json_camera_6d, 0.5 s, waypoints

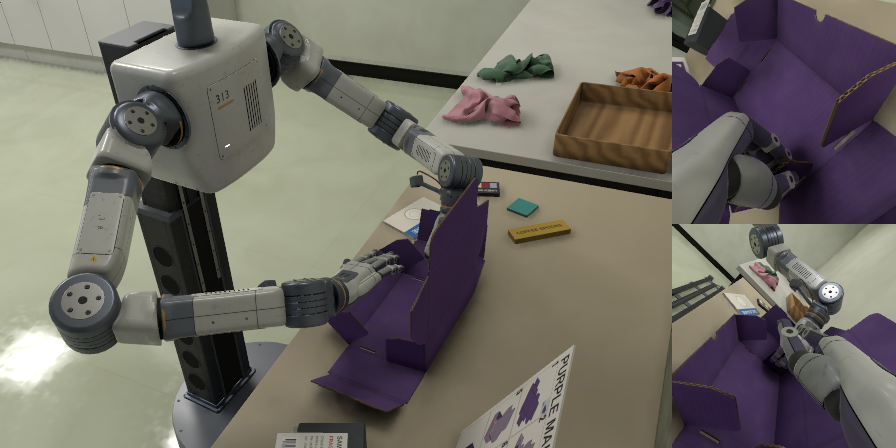R 55 144 1234, 38 56 74, 40 -82 42, 30, tips 60 99 77, 29 141 101, -1 147 110, -18 140 103, -41 115 92. L 236 106 1427, 28 77 58, 57 -61 55, 0, tips 17 -42 123, 21 -54 125, 4 -52 124, -12 -49 121, -27 -51 109. Base. Camera 964, -7 -82 -57
{"right": {"position": [0.055, 0.144, 1.234], "rotation": [-0.834, -0.135, 0.534, 0.399, -0.817, 0.416], "gripper": 0.030, "thumb": [0.060, 0.099, 0.077], "index": [0.029, 0.141, 0.101], "middle": [-0.001, 0.147, 0.110], "ring": [-0.018, 0.140, 0.103], "little": [-0.041, 0.115, 0.092]}, "left": {"position": [0.236, 0.106, 1.427], "rotation": [-0.775, -0.176, 0.607, 0.568, -0.615, 0.547], "gripper": 0.000, "thumb": [0.017, -0.042, 0.123], "index": [0.021, -0.054, 0.125], "middle": [0.004, -0.052, 0.124], "ring": [-0.012, -0.049, 0.121], "little": [-0.027, -0.051, 0.109]}, "base": [0.000, 0.000, 0.000]}

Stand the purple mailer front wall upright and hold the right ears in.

{"right": {"position": [0.046, 0.159, 1.272], "rotation": [-0.833, -0.130, 0.538, 0.397, -0.817, 0.418], "gripper": 0.029, "thumb": [0.055, 0.104, 0.074], "index": [0.027, 0.142, 0.098], "middle": [0.003, 0.153, 0.103], "ring": [-0.018, 0.145, 0.097], "little": [-0.039, 0.120, 0.089]}, "left": {"position": [0.235, 0.109, 1.431], "rotation": [-0.776, -0.186, 0.602, 0.570, -0.616, 0.544], "gripper": 0.000, "thumb": [0.018, -0.079, 0.101], "index": [0.019, -0.028, 0.111], "middle": [0.005, -0.046, 0.122], "ring": [-0.011, -0.047, 0.120], "little": [-0.027, -0.051, 0.109]}, "base": [0.000, 0.000, 0.000]}
